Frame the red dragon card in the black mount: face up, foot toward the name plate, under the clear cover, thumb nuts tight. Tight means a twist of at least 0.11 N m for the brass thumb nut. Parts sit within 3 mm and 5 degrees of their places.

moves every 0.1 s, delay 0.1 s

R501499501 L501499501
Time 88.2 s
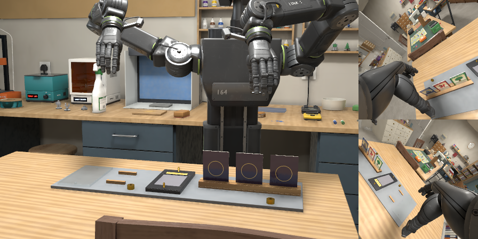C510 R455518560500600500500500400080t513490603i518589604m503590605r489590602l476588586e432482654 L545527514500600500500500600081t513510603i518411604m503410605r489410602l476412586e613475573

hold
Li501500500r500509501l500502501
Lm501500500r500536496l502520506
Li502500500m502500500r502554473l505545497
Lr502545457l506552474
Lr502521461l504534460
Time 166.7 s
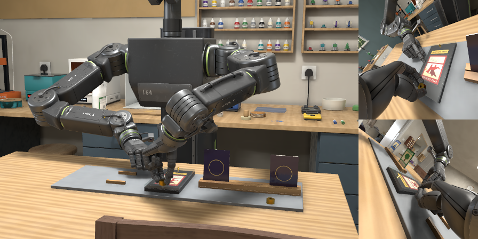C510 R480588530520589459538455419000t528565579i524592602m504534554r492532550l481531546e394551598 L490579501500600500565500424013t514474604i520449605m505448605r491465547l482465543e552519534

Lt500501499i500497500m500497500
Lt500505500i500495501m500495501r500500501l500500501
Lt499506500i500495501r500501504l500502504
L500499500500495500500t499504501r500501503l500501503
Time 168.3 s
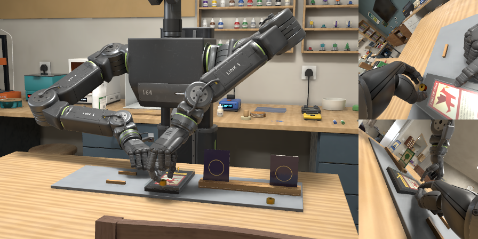C510 R480588530520589459538455419000t528565579i524593602m504534554r492532550l481531546e394551598 L490577501501600501575498566026t512480605i520442606m505442605r491466555l482467550e566493541

L500499498498437500500
L499499498498433500500e465512487
L498502500498432500500e449501487
L499504501499433499500t500499500i499501500m500501500e435490490
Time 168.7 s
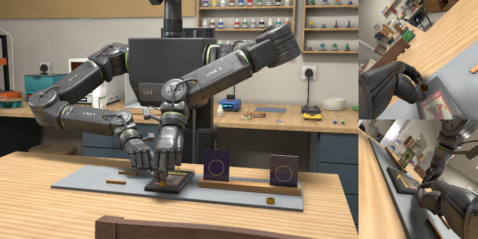C510 R480588530520589459538455419000t528565579i524592602m504534554r492532550l481531546e394551599 L490577501500600501509499600026t512480605i520442606m505442605r491466555l482467550e563502538

L500505501499447499500t500495500i499506500m500505500e442483496
L500503501499469499500e460484500
L500502501t500495500i500506500m500505500
Lt500495500i500504500m500505500
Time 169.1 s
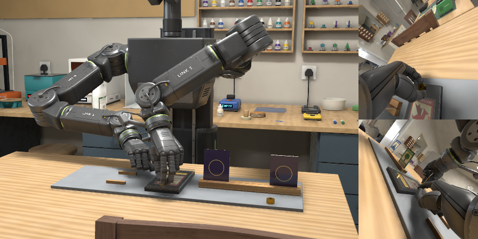C510 R480588530520589459538455419000t528565579i525592602m504534554r492532550l481531546e394551598 L490579501499600500454500589017t513476605i520447606m505446605r491466555l482467550e545497536

Lt500497500i500502500m500502500
Lt501494498i500504499m500502499l500500499
L500500500500514499500t501488495i499507497m499505497r500500497l500500498
Ri498485503 L501500500500537500500t501485495i499508497m499506497l501500498
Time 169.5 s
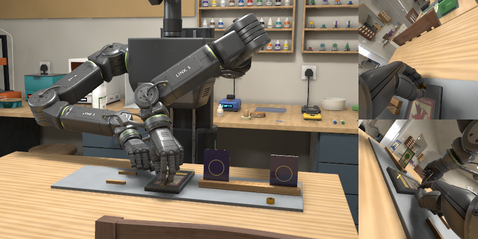C510 R480588530520589459538455419000t528565579i524592602m504534554r492532550l481531546e394551599 L490579501500600500453500589012t513473604i520449606m505448605r491466555l482467550e543497536

L501500501501556500500t502485495m500506497l501500498e551509504
L501500501501565500500t502483494i499507497m500506497r500500498l501499498e565521507
L501500500500567501500t501484494r500500498e563527510
L501500500500566501500m500507497r500500498l500500498e552520512
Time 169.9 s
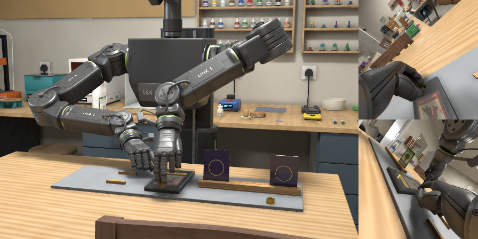C510 R480588530520589459538455419000t528565579i524592602m504534554r492532550l481531546e394551598 L490579501501600501518498598009t514472604i520451605m505449604r492466552l483467547e557499537

Ri499485504 L501500501500562501500r500500498l500500498e534511510
L501500500500555501500
L500500500499549502500t500485494r500499498l500500498e510508503
L500499499499546502500e509525501
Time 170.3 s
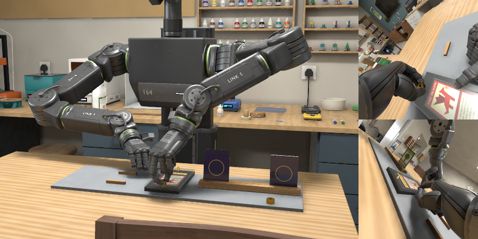C510 R480588529520589459538455419000t528565579i524592602m504534554r492532550l481531546e394551598 L490579501502600501580498560009t514471603i521450605m505448604r492466550l482467545e571503540

Ri499486504 L500499499500548501500e507544499
L500499499501551501500r500499498l500499499
L500500500501557501500
L499500500501563502500e464524488
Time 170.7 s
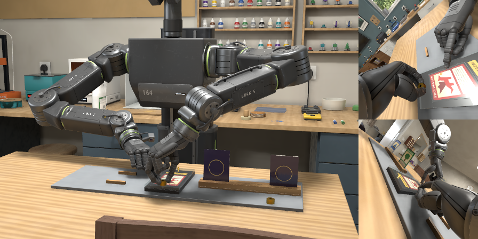C510 R480588530520589459538455419000t528565579i524592602m504534554r492532550l481531546e394551598 L491579501502600500600498505009t514471603i521450605m505449604r492465548l482466543e573515540

L499500501501567502500
L499500502502566501500t499489496i498507498m500506498r500499500l500499500e438501485
L499498502501547501500t500496499i499503499m500502499e451493489
L499497501501524500500t501500500i500499500m500499500r500501500l500501500
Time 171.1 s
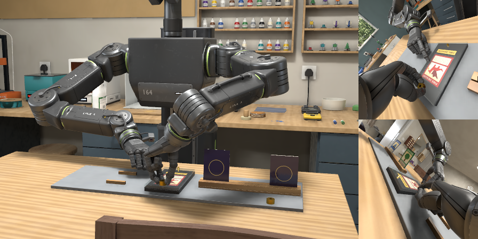C510 R480588529520589459538455419000t528565579i524592602m504534554r492532550l481531546e394551599 L491580501500600500579500439009t513471603i521450605m505449604r492465547l482466543e558521536

Lt501500500i501498500m500498500r500501500l500501500
Lt500501499i500497500m500497500
Lt500501499i500497500m500497500
Ri498486504 Lt500504500i500494500m500495500r500500501l500500501
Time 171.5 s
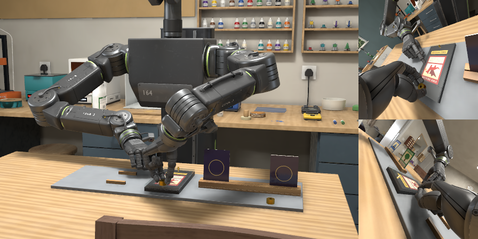C510 R480588530520589459538455419000t528565579i524592602m504534554r492532550l481531546e394551598 L490579501500600500565500424014t514474604i521448605m505446604r492465547l481466543e551519534

Lt499505501r500500503l501501502
L500499501500498500500i500496501m500497501r500501503l501501504
L500498501499479500500t499503501i499498501r500501506e521495503
L500497500499457500500
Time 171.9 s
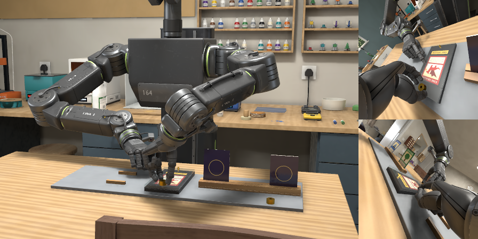C510 R480588530520589459538455419000t528565579i524592602m504534554r492532550l481531546e394551598 L490579501500600500567500425024t513478604i521442605m505442605r492466550l482467546e551519534

Re501498498 L501495500499440500500l500500503e551482512
L501494501500434501500r500500502e547475514
L500495501500437501500e533466513
L499497502499442502500l500500501
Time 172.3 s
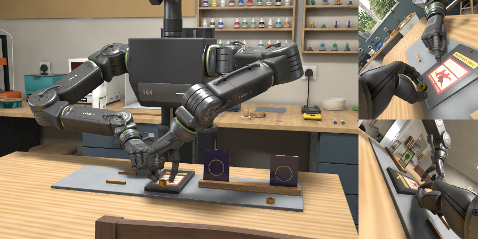C510 R480588530520589459538455419000t528565579i524592602m504534554r492532550l481531546e394551599 L491578500502600500599498487026t513480605i520442606m505442605r492466555l482467549e566513538

L499498501499449502500l500500501
L499498502499456502500
L500499502500462501500e482463503
L500499502501465501500
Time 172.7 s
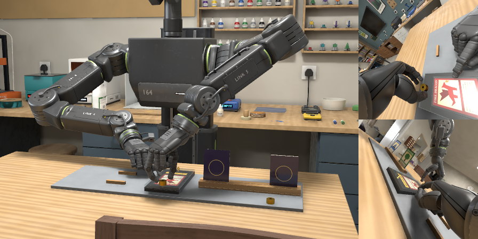C510 R480588530520589459538455419000t528565579i524592602m504534554r492532550l481531546e394551598 L490577501501600500588499547026t513480605i520442606m505442605r492466555l482467550e568497540

Ri499485503 L500500501500460500500
L500499500499449500500
L499499499498439500500e482514490
L499499499498434501500e466509488
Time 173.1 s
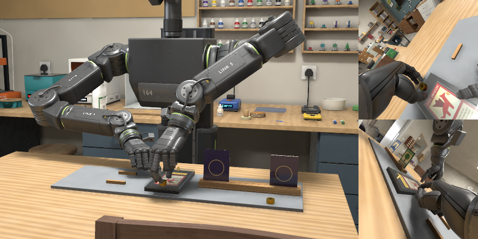C510 R480588529520589459538455419000t528565579i524592602m504534554r492532550l481531546e394551598 L491578501501600502552498585026t513480605i520442606m505442605r492466555l482467550e566495540

L498501500498433500500
L499503501499432500500e443502490
Ri499485504 L499505502499443499500t500494500i500506500m500505500e443495495
L500505502500464499500e459492499
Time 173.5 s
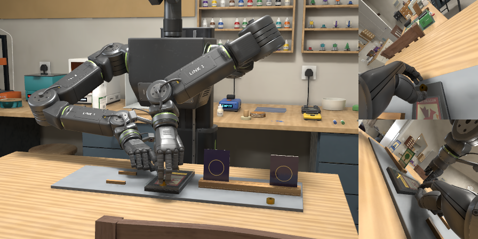C510 R480588529520589459538455419000t528565579i524592602m504534554r492532550l481531546e394551598 L490578501499600501473499596025t513480605i520442606m505442605r492466555l482467550e552497536

Ri498485504 L500503501i500507500m500505500e479497500
Ri498485504 L501501500500496499500t500495500i500505500m500505500
L501500500t500495499i500503499m500503499
Lt500489497i499506498m500505498r500500498l501500498
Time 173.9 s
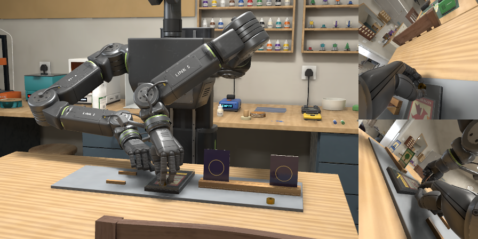C510 R480588530520589459538455419000t528565579i524592602m504534554r492532550l481531546e394551598 L490579501500600500453500588013t513474605i520449606m505448606r492466555l482467550e542495536

L500500501500510500500t501487495m500505497
L500500500500532500500r500500497
L501500501501553500500t500487496i499507498m500506498l501500498e551512502
L501500501501564500500t500484494i499508497m500507497r500500498e568526505
